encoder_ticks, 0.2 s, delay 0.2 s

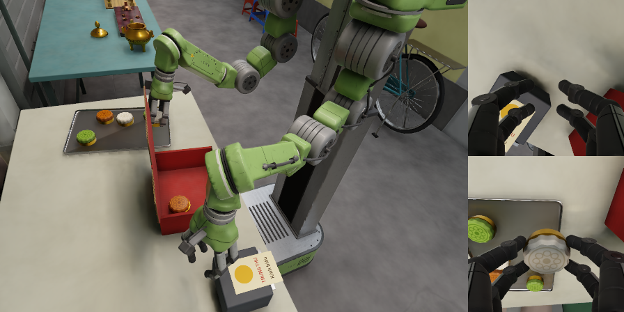R joints -7 -13 55 84 117 147 45, 512 -165 119, 25 -4 -97, 16 99 0, 49, tips 19 -32 147, 18 33 146, -18 32 146, -18 -31 146. L joints 23 -6 77 45 130 134 -136, 530 384 139, 16 6 -98, 44 -90 1, 30, tips 18 23 147, 18 -23 147, -18 -23 147, -18 23 146. Torso joints 687. Base. Camera 638 643 722, -35 -63 -69, -91 40 9
1973,1906,2671,3005,3375,3716,2559,49,19,-32,147,18,33,146,-18,32,146,-18,-31,146,2305,1979,2919,2565,3530,3576,497,30,18,23,147,18,-23,147,-18,-23,147,-18,23,146,687,0,0,2048

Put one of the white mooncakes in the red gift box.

1797,1882,2702,3006,3270,3791,2648,35,19,-27,145,18,25,145,-18,24,145,-18,-23,145,2306,1979,2918,2565,3531,3575,497,30,18,23,147,18,-23,147,-18,-23,147,-18,23,147,687,0,0,2048
